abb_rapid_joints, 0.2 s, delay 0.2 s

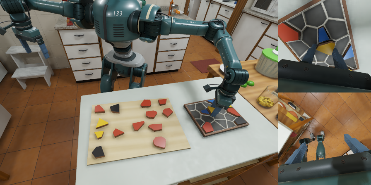R joints 108 63 -94 118 -77 97 -125, 385 -263 1082, 0 0 -100, 0 -100 0, 110. L joints 84 108 -99 90 -87 75 -108, 244 638 919, 0 -1 -100, -100 -1 0, 47. Torso joints 424. Base. Camera 792 432 1441, -68 -24 -69, -37 93 5
T_ROB_R: MoveAbsJ [108.2,63.1,-93.5,117.9,-76.7,97.4,-124.6], vmax, fine, tool0;
T_ROB_R: g_MoveTo 110.0;
T_ROB_L: MoveAbsJ [84.3,107.8,-99.3,89.9,-87.5,75.3,-107.8], vmax, fine, tool0;
T_ROB_L: g_MoveTo 47.3;
Set_torso [423.7];
Set_base [0.0,0.0,0.0];

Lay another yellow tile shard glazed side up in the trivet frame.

T_ROB_L: MoveAbsJ [83.9,107.5,-100.2,89.6,-87.3,74.1,-107.9], vmax, fine, tool0;
T_ROB_L: g_MoveTo 62.3;
Set_base [-0.2,0.0,0.0];
